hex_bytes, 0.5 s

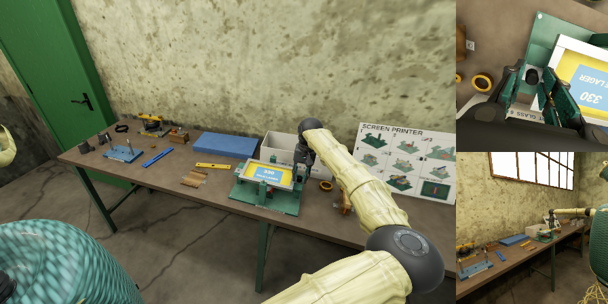R 287 627 695, -1 100 0, -93 -1 37, 32. Base. Camera 762, -2 57 82, 100 4 0

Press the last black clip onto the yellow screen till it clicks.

8098014FF800800800B79800800800
